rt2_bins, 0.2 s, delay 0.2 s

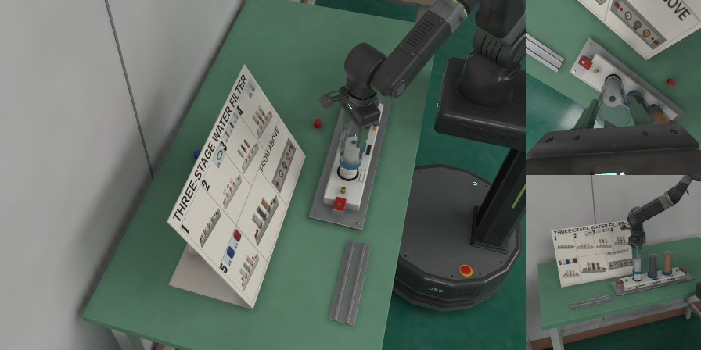R 373 374 195, 0 -1 -100, 67 -74 0, 55. Base. Camera 304 1333 1248, 19 -58 -79, -96 -29 -1

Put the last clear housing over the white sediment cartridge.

0 128 128 121 128 128 128 152 128 128 128
